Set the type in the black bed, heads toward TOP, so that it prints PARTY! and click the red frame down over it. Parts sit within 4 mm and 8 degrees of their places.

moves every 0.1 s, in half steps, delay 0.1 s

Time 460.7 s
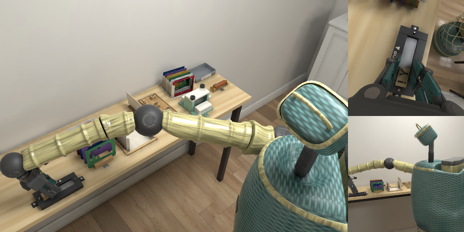C543 R399782443531592525563500423033e493707466

R501464498
R503436503
R508416512500496500500
R515408529500490500500
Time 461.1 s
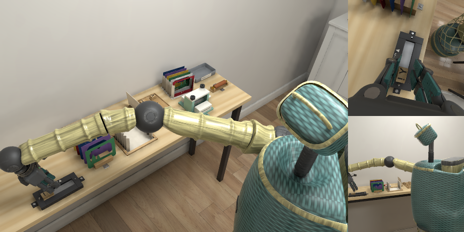C543 R399772443531592525564500423033e494703466

R523410546500486500500
R534422561501480498500
R541440574501476498500
R545458584501474498500
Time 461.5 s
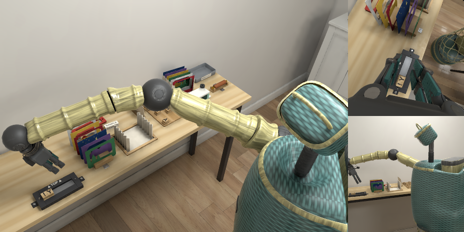C543 R405755454527592530573500432033e500686476

R547470589501472498500
R548482592502470496500
R550490593503470497500
R549496590503470499500
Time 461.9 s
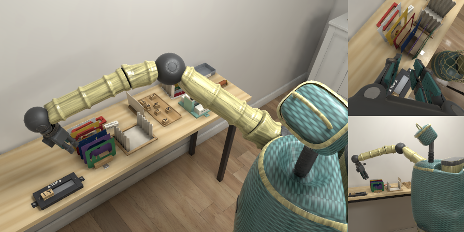C543 R416749474521591536586500450033e510672496

R551496591501470498500
R550498593501470498500
R548500592503470499500
R549500590503470499500
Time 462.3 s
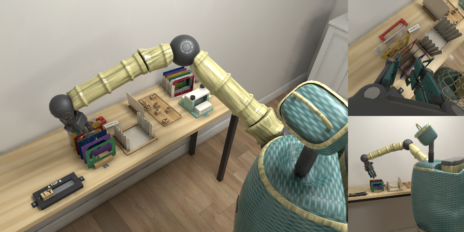C543 R427749494512590541596500471033e523664515

R551498591503470499500
R550498593503470499500
R551498591503470499500
R549498590503470499500
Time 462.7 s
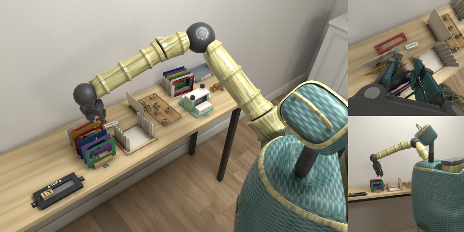C543 R438749514502589545600501494033e538659532

R551498591503470499500
R551498591503470499500
R551498591503470499500e588516577
R549498590502470501500
